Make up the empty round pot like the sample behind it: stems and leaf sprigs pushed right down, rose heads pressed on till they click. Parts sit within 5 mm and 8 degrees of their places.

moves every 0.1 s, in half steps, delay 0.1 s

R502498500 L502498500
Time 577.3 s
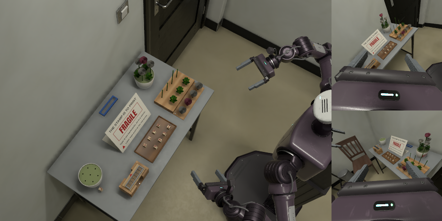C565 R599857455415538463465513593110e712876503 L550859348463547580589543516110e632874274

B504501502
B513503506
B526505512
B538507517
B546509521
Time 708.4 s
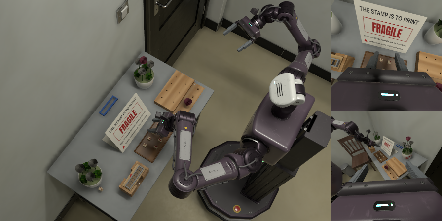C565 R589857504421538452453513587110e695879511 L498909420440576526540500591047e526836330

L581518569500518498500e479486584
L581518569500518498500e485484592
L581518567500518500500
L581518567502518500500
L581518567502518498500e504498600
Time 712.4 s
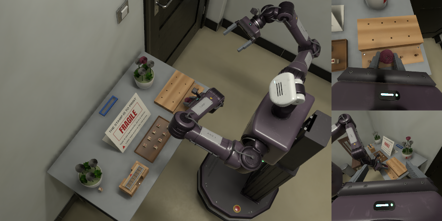C565 R589857505421538452453513587110e695879511 L543933464454576546570500571037e527841390

L480416478
L457422461500494500500
L439438445500490500500
L429454437500488500500e489476408
L425468431500488500500e492486404
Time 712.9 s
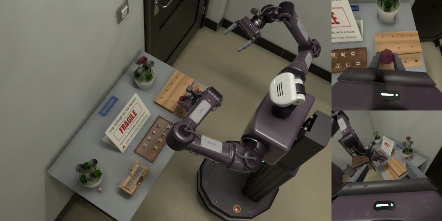C565 R589857504421538452453513587110e695879511 L532914455452576544567500574037e524831374

L423474429500488500500e496498400
L423474429500488500500e502504400
L423472429500488500500
L421472429500488500500
L421474429500488500500
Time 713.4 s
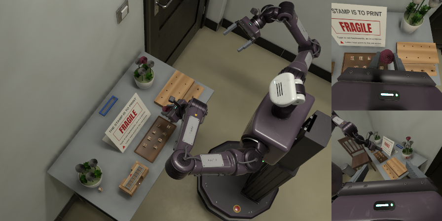C565 R589857504421538452453513587110e695879511 L510906437447576538558499582037e523830346

L423474429500488502500
L423474429500488502500e525514432
L421474427500488500500
L423472429500488500500
L423472429500488500500
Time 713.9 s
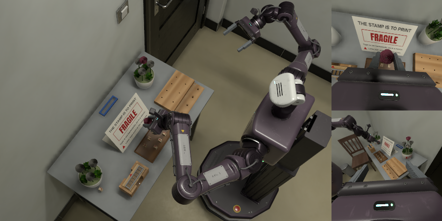C565 R589857504421538452453513587110e695879511 L488900418444576532548500587037e529835324

L423472429500488502500
L423474429500488502500
L425474429500488500500e514506480
L425472429500488500500e512498486
L425472431500488502500
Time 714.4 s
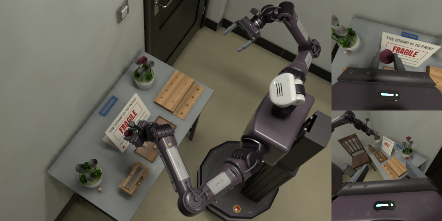C565 R589857504421538452453513587110e695879511 L466892399440576525538499592037e535839313

L425472431500488502500
L429474435500488500500
L437478441500490500500
L451482455498492502500
L470486470
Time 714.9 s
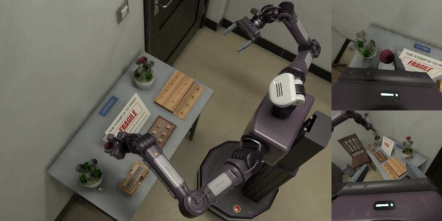C565 R589857504421538452453513587110e695879511 L446886382438576519529500596037e536840312

L486492486500498500500
hold
hold
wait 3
L504498500
hold
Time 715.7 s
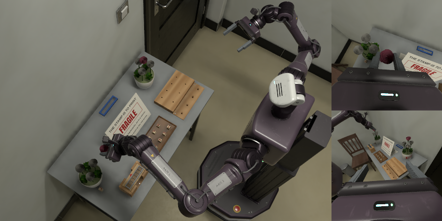C565 R589857504421538452453513587110e695879511 L443885380438576518528500596037e536839313

hold
hold
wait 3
L488500484
L469500466
L453502451
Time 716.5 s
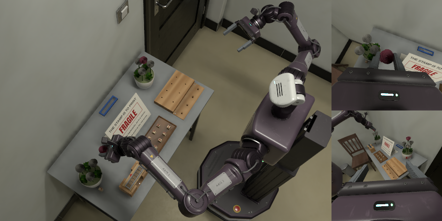C565 R589857504421538452453513587110e695879511 L441885378438576518528500596037e536839313

L445502441e494496508
L441502439e490492514
L443500443500500502500e490492516
L459510457
L478516472
